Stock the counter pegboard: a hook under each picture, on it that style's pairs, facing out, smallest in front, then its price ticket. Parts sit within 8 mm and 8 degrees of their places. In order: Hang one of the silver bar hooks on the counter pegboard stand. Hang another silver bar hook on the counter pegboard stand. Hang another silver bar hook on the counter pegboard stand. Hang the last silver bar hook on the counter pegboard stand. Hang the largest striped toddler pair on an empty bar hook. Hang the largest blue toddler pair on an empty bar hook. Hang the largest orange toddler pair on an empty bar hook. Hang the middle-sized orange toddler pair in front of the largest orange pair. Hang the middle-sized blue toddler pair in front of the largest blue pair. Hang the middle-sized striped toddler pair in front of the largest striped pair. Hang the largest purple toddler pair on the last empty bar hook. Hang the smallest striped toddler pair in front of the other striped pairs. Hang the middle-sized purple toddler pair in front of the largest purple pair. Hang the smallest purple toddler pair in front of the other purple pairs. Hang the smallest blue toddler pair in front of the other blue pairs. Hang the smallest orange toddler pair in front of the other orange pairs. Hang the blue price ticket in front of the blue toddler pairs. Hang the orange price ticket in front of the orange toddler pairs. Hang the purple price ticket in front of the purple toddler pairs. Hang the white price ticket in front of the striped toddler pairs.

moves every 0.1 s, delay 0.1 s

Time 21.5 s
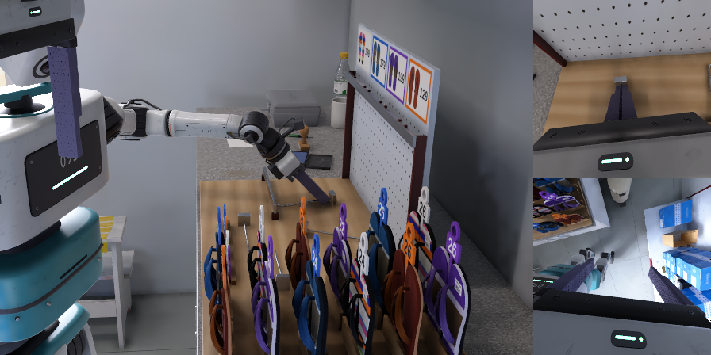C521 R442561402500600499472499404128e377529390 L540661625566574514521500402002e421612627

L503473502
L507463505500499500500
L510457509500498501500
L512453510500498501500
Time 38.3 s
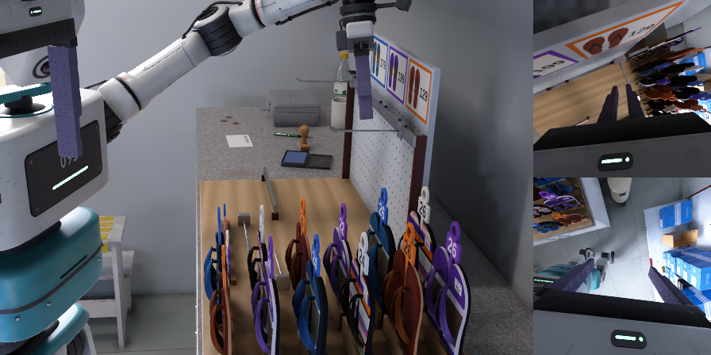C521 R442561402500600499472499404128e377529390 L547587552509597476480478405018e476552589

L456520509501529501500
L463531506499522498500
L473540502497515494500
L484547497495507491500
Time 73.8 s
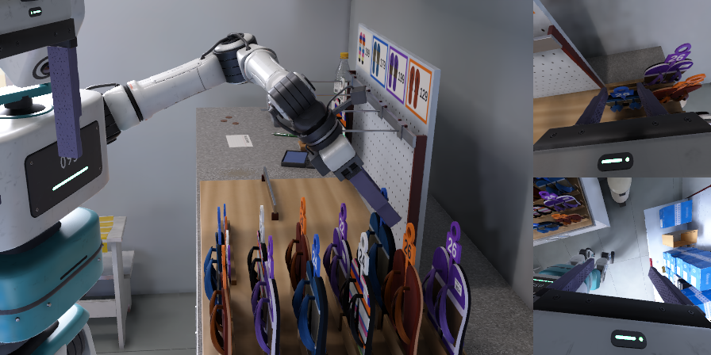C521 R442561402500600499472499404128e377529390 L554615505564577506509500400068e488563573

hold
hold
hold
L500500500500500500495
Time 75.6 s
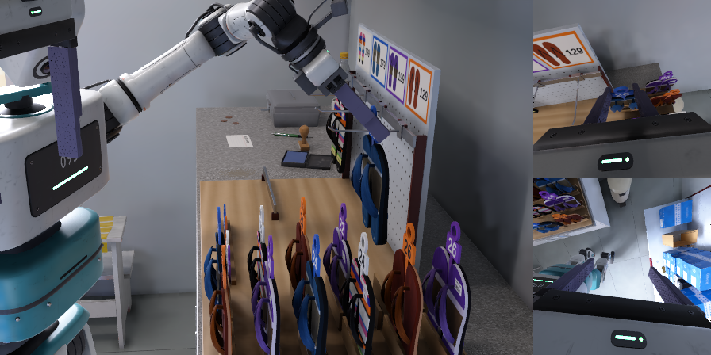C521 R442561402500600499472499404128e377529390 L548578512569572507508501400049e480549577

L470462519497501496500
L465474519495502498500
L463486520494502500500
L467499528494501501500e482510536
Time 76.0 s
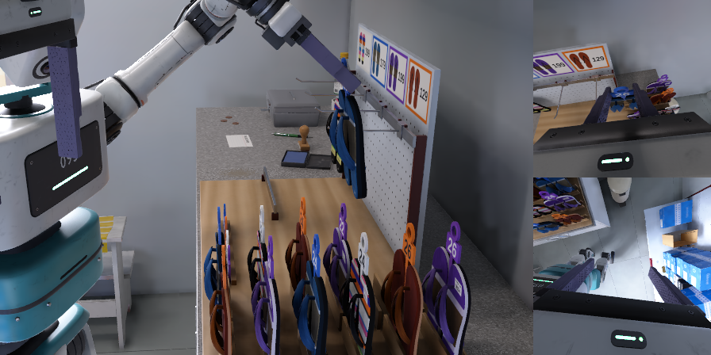C521 R442561402500600499472499404128e377529390 L535562520574568502506496400049e473546587

L472509538496501502500e480518540
L479515545498500503500e480525541
L485518549499500503500
L490520550500500503500
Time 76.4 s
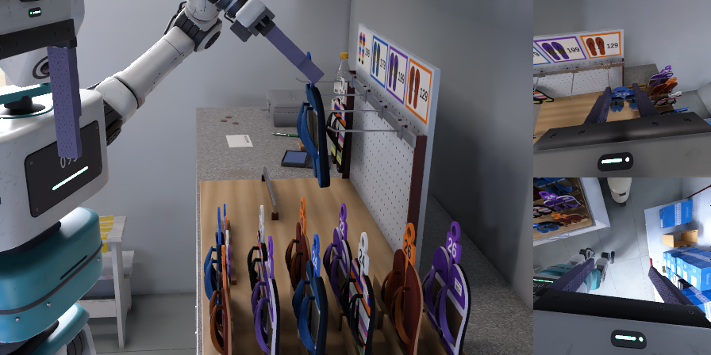C521 R442561402500600499472499404128e377529390 L523564536573569496504490401049e464553604

L492521550501499503500
L494522550502499503500
L496521550502499502500
L498521550502499502500
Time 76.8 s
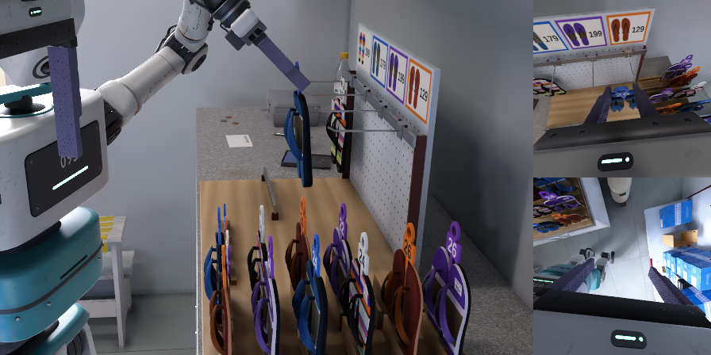C521 R442561402500600499472499404128e377529390 L519574561570572497505491401049e452573621

L498522550503499502500
L498522550503499502500
L499521550502498502500
L500521551502498502500
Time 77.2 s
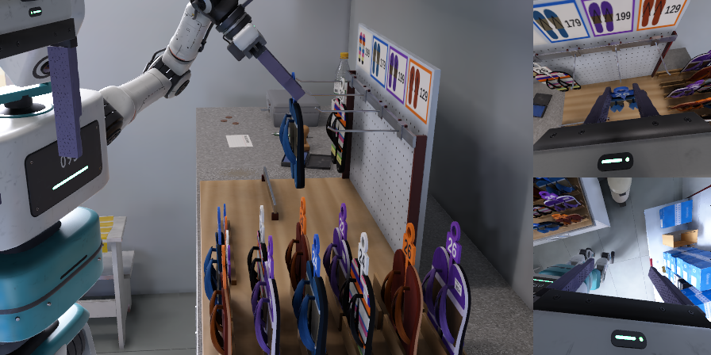C521 R442561402500600499472499404128e377529390 L519583580568573500506495400049e444585626

L501521550503499503500e480526504
L503520548e483523502
L505518543502499502500e487518501
L507514534
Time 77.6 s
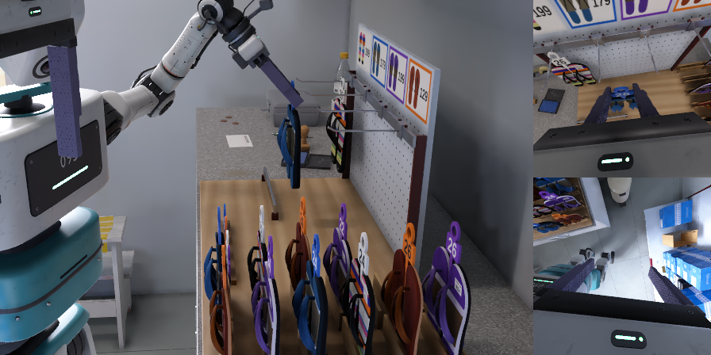C521 R442561402500600499472499404128e377529390 L520592603565576503508498400049e434597629

L508508522501499501500
L506504511
L503501503
hold
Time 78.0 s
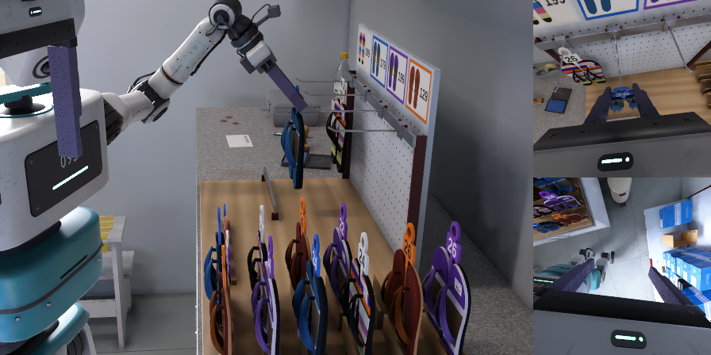C521 R442561402500600499472499404128e377529390 L523597613564577505509500400049e432600629

L500499499
hold
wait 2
L507500501
L515500501
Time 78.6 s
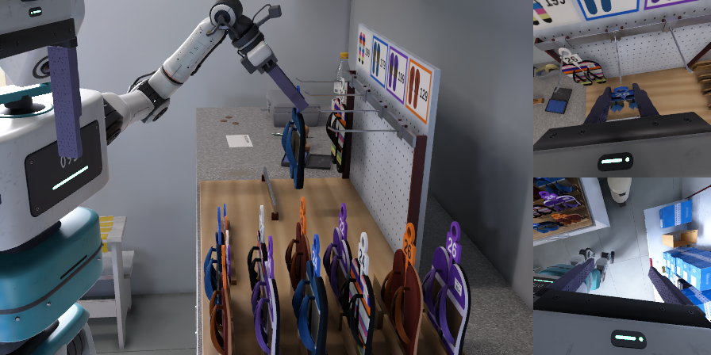C521 R442561402500600499472499404128e377529390 L523597613564577506509500400049e432600629

L524500502
L531500503
L533501503
L533501503
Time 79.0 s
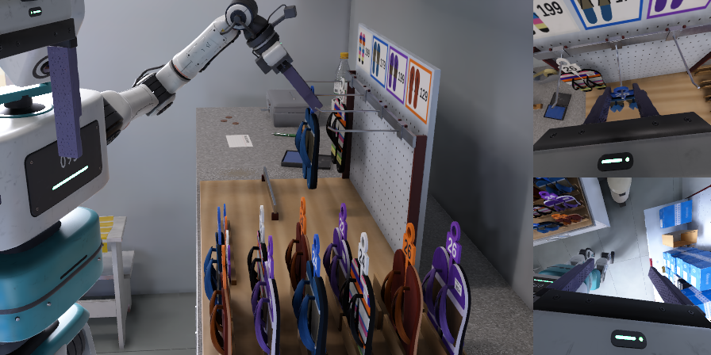C521 R442561402500600499472499404128e377529390 L533597614563577505509500400049e436594628

L534501503501500499500
L534501503
L532502503
L529503503
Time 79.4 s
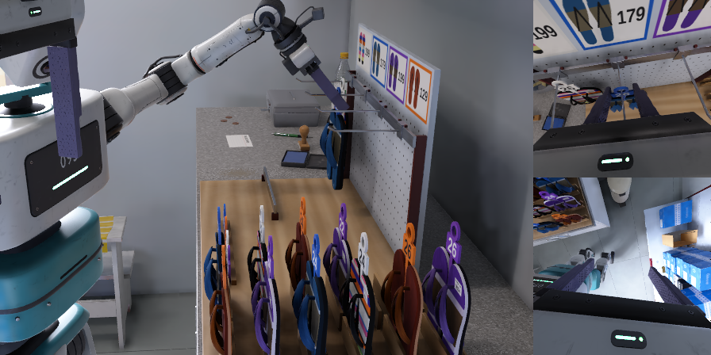C521 R442561402500600499472499404128e377529390 L548598615564577506509500400049e444587626

L520504503
L511504502
L504502501
hold
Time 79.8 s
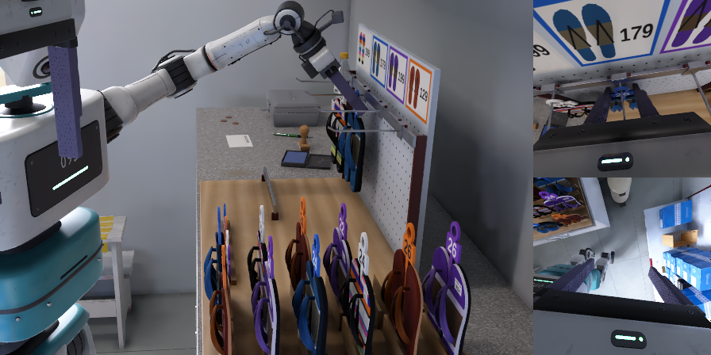C521 R442561402500600499472499404128e377529390 L558600616564577506509500400049e449584624

L500500499
hold
L500500500500500500512
hold
hold
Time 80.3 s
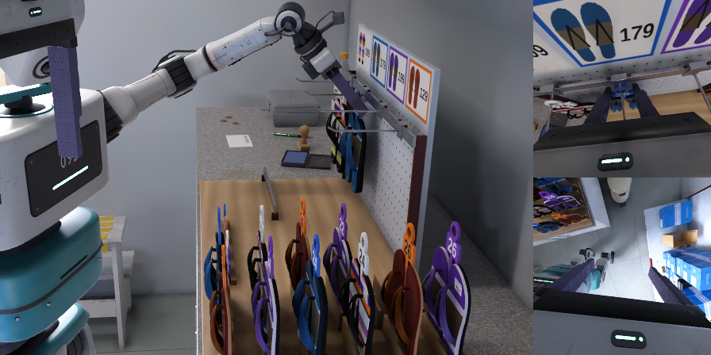C521 R442561402500600499472499404128e377529390 L558600616564577506509500400049e449584624

hold
hold
hold
hold
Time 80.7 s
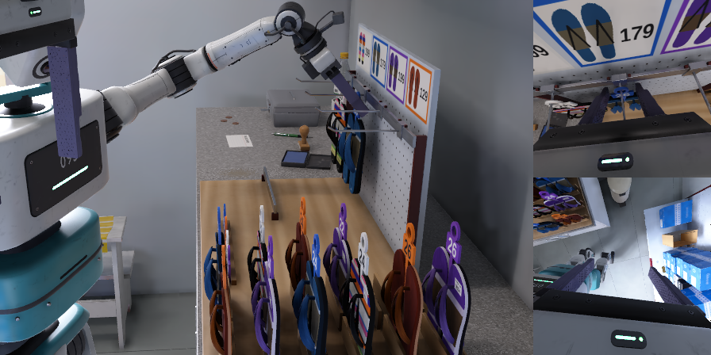C521 R442561402500600499472499404128e377529390 L558600616564577506509500400061e449584624

hold
L494494499
L488486498500500500506
L480475494
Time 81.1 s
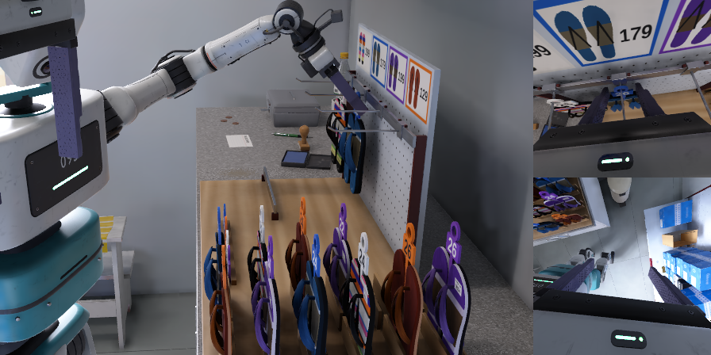C521 R442561402500600499472499404128e377529390 L556598616564577506509500400061e449584624

L475469487
L478472474502500499500
L485478461503500498500
L493487452503500497500
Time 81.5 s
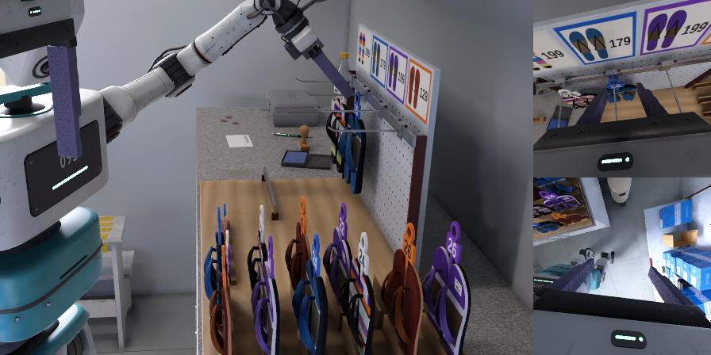C521 R442561402500600499472499404128e377529390 L547586608565575507509502400067e448583624

L500495448503501497500e509486494
L504499446503501497500
L505500446502501497500
L506503445501501498500
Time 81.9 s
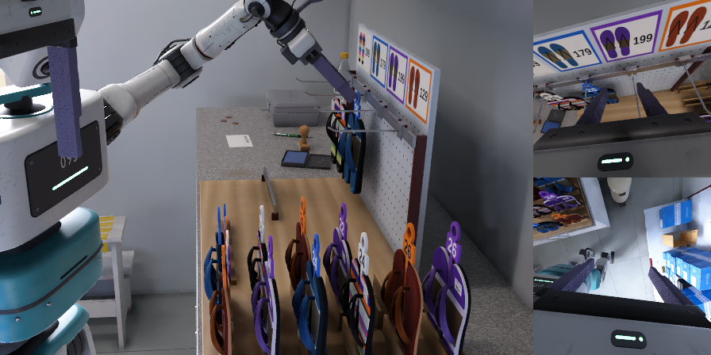C521 R442561402500600499472499404128e377529390 L546584585569571511509507401067e452577622

L506502445
L505502445499501499500
L505502446e522479477
L506501446498501499500e522478473
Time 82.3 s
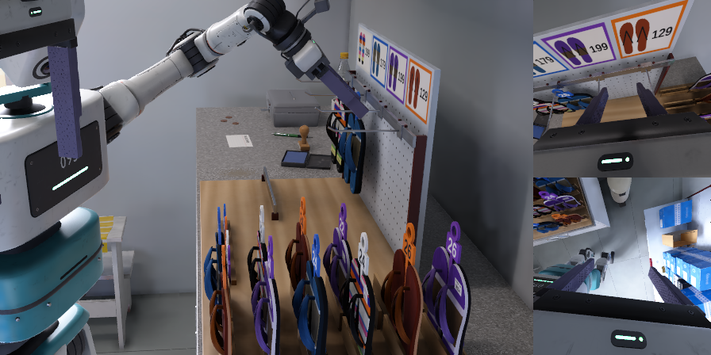C521 R442561402500600499472499404128e377529390 L549585557571570510508506401067e465566610

L506501445497500499500e523480470
L505503445497500500500e523483467
L504504445497501500500e522485465
L503506446497501500500e521488463
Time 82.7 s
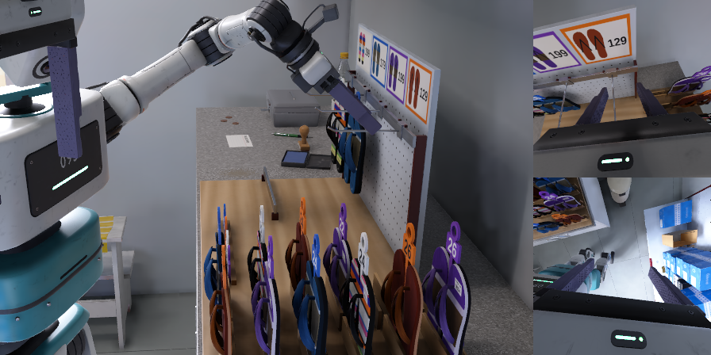C521 R442561402500600499472499404128e377529390 L551586533571570507508503400067e475558595

L502508446498500501500e520489460
L502510446498500501500e518491458
L501511446498500502500
L499513447499500502500
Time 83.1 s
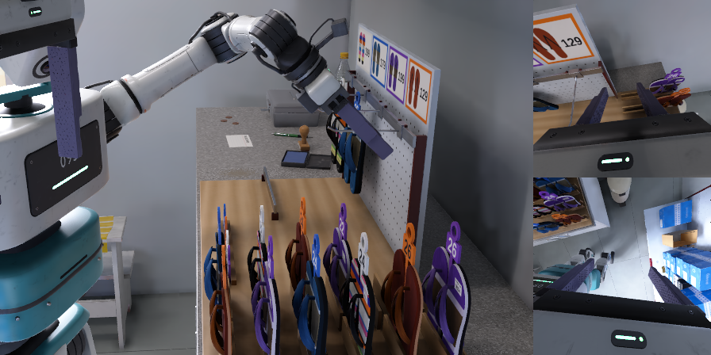C521 R442561402500600499472499404128e377528390 L551590512570571506509500400067e482554581

L498515448499501502500
L498517449500501502500
L498518449500500503500
L498519451
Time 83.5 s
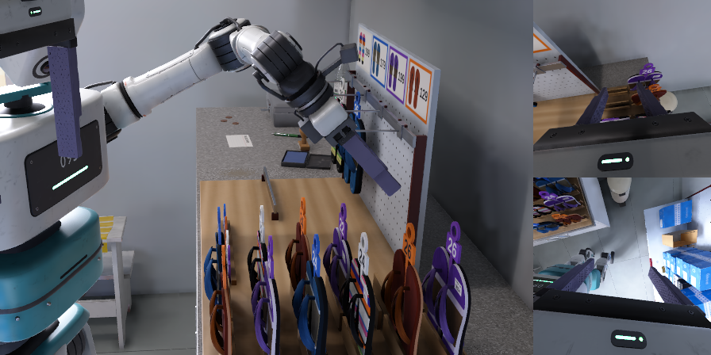C521 R442561402500600499472499404128e377529390 L550597488567574506508500400067e487554560

L499519455500500502500
L502516466500500502500
L503512478
L503508490499501500500
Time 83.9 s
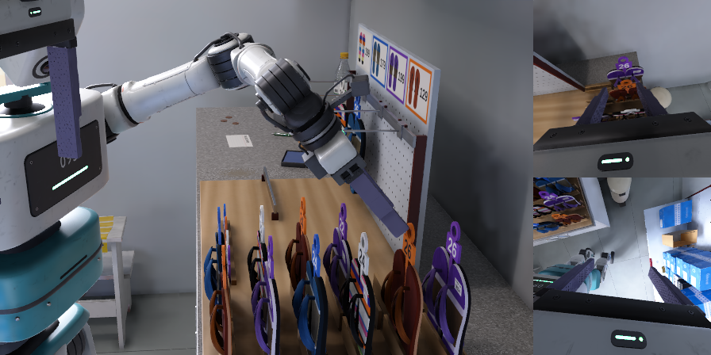C521 R442561402500600499472499404128e377529390 L550605470564577507509501400067e488559538

L502503497
hold
hold
hold
L504506500
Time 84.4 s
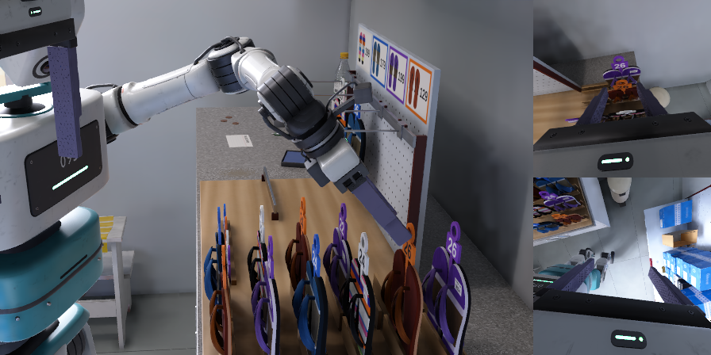C521 R442561402500600499472499404128e377529390 L550606469564577506509500400067e488559538

L509512500
L514517501
L516519501
L513516501
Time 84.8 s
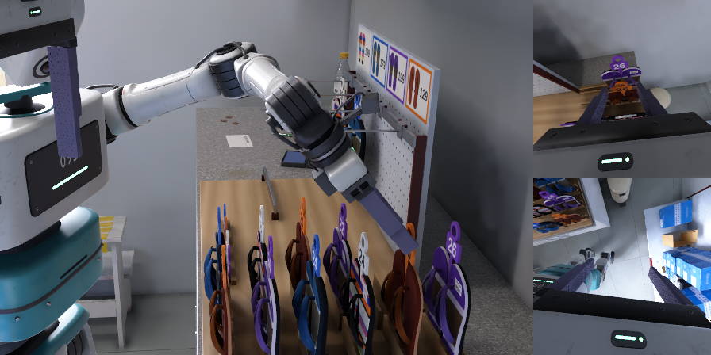C521 R442561402500600499472499404128e377529390 L554610469564577506509500400067e489562537

L508510501
L504505501
hold
hold
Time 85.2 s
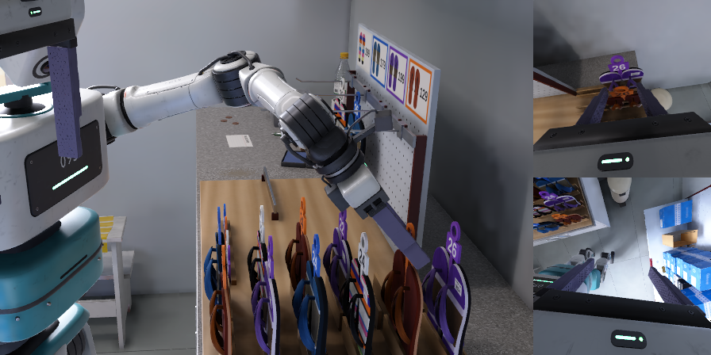C521 R442561402500600499472499404128e377529390 L558616470564577506509500400067e490565537

L500499500500500500478
hold
hold
hold
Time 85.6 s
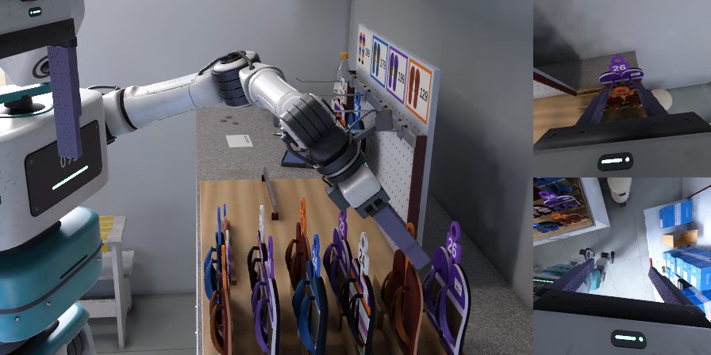C521 R442561402500600499472499404128e377529390 L558615470564577506509500400067e490565537

hold
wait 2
L500500499500500500495
hold
hold
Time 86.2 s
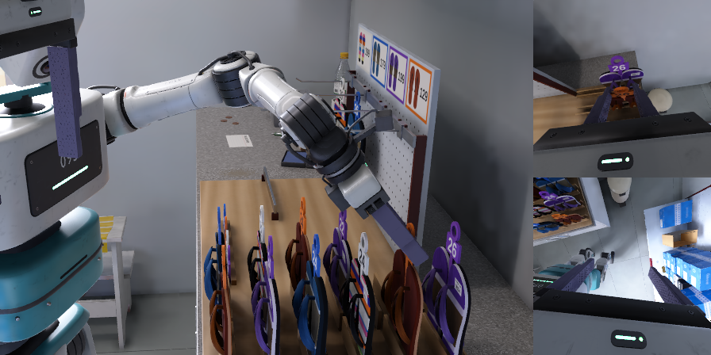C521 R442561402500600499472499404128e377529390 L558615470564577506509500400049e490565537

hold
L500492500
L500482500
L500469501
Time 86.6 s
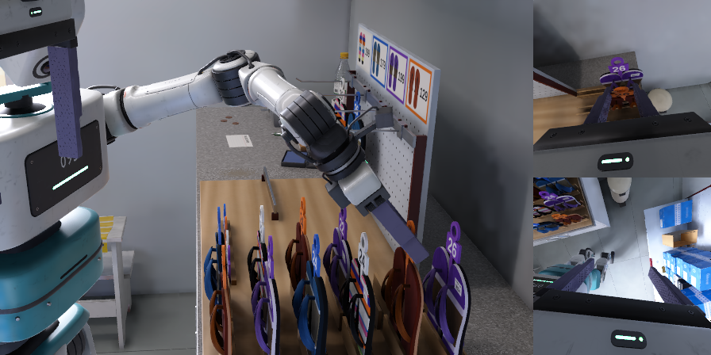C521 R442561402500600499472499404128e377529390 L558613470564577506508500400049e490565537

L498460504500499499500
L494456514499498497500e492476513
L490458525498498495500
L487462536498497493500
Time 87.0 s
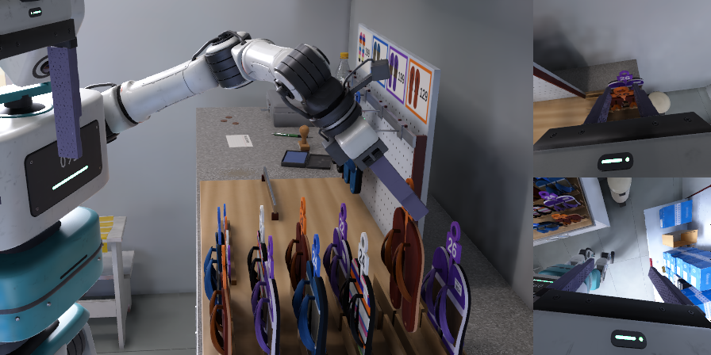C521 R442561402500600499472499404128e377528390 L557596474566575506510499401049e487557538

L483467541499496493500
L481469542500495494500
L478470542502493495500
L476472542504492497500
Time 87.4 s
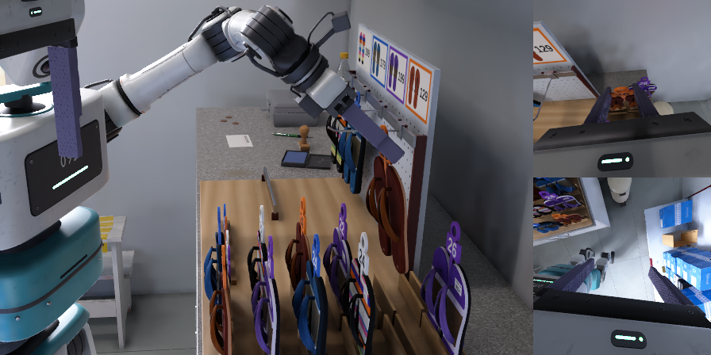C521 R442561402500600499472499404128e377528390 L549581492573567509516496401049e484549556

L475473543506492498500e483482521
L473475544507492499500e475475520
L471479544507493501500e469471521
L470491544505495503500e468477529
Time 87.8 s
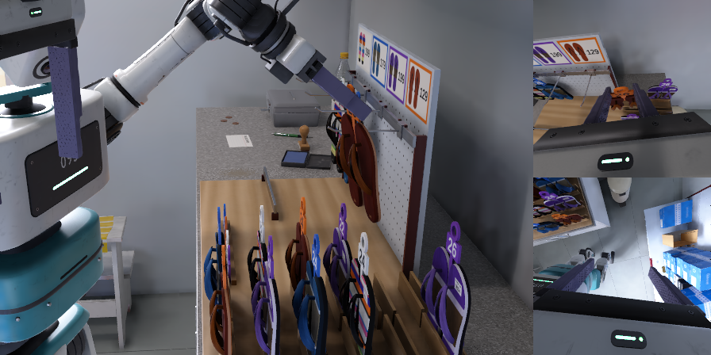C521 R442561402500600499472499404128e377529390 L538570511574564523527504404049e476540567

L471507544502499504500e475493538
L475523540499503505500
L480534535497506506500
L484542530496508507500
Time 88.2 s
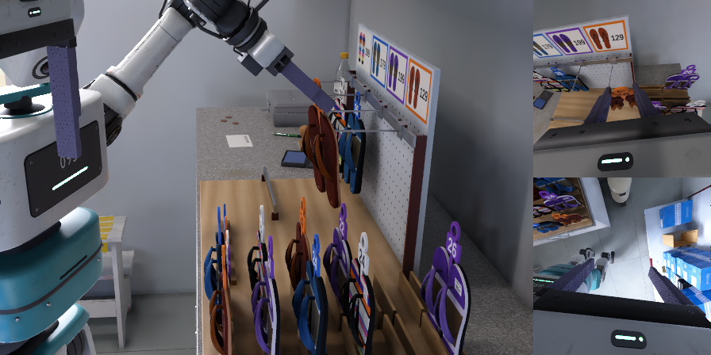C521 R442561402500600499472499404128e377529390 L526575529570567523525507403049e466537584

L489544526495509507500
L499540523495508506500
L509533520496507505500
L516521513498504504500
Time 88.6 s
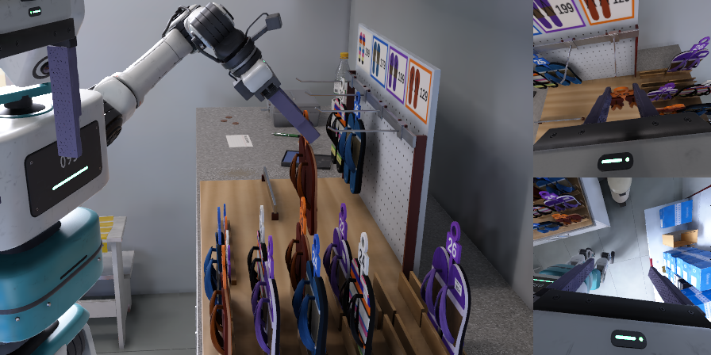C521 R442561402500600499472499404128e377529390 L524593541566575509512501401049e463554605

L517509507499502502500
L511502503
L505500501
hold
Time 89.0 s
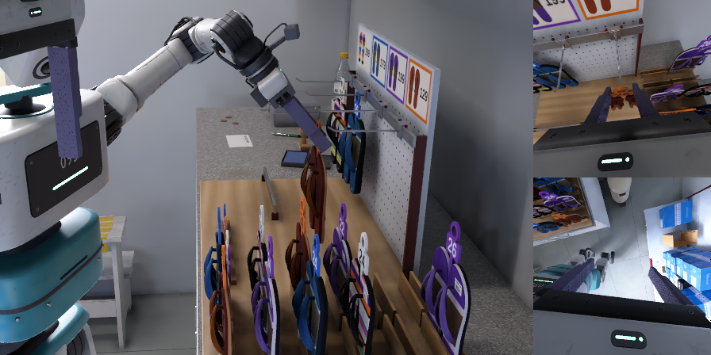C521 R442561402500600499472499404128e377529390 L529597544564577506509500400049e462560610

hold
hold
L506499500
L513499501
L522500502
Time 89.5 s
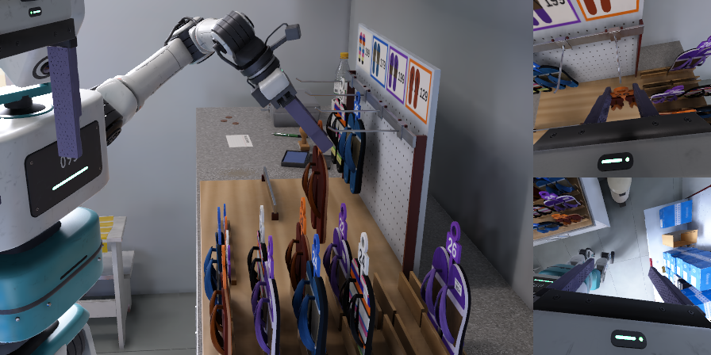C521 R442561402500600499472499404128e377529390 L531597544564577506509500400049e463560609

L529501503
L532501503
L532501503
L532501503
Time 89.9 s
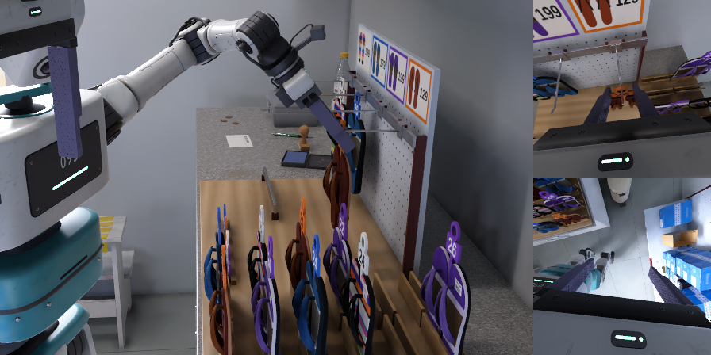C521 R442561402500600499472499404128e377529390 L542598545564577506509500400049e466561606

L532501503e508496490
L530502503
L527503503
L518505502
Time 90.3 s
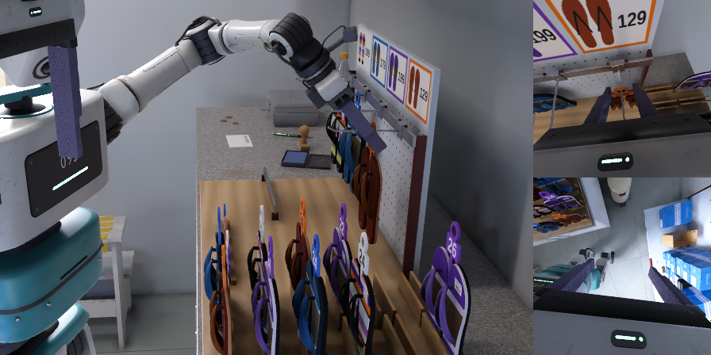C521 R442561402500600499472499404128e377529390 L557598546564577506509500400049e470560602

L510505501
hold
hold
L500500500
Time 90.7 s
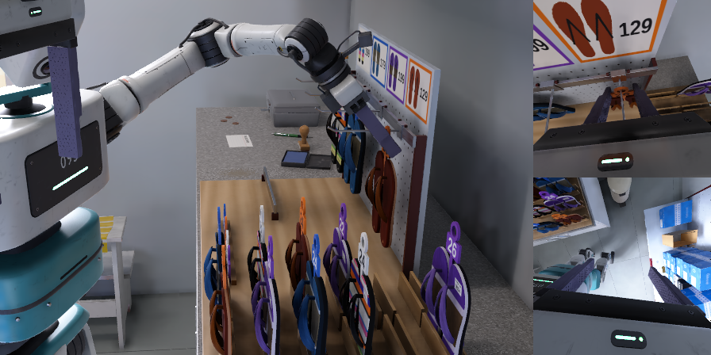C521 R442561402500600499472499404128e377529390 L562600546564577506509500400049e472560600

hold
L500500500500500500512
hold
hold
hold
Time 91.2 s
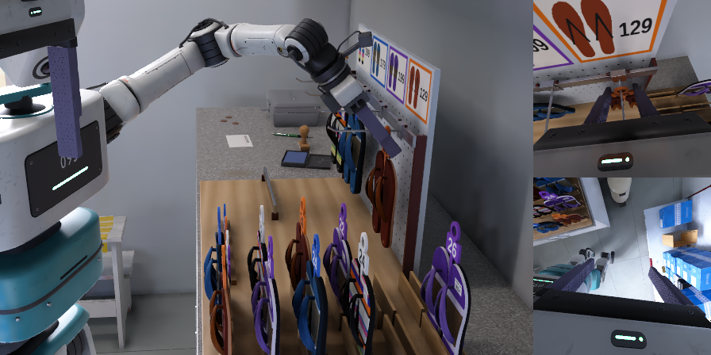C521 R442561402500600499472499404128e377529390 L562600546564577506509500400049e472560600

hold
hold
hold
hold
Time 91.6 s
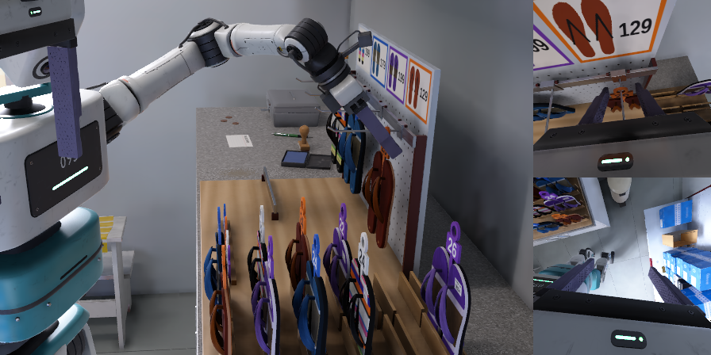C521 R442561402500600499472499404128e377529390 L562600546564577506509500400061e472560600

L495495500
L489488499500500500506
L481479496
L475472491501500499500
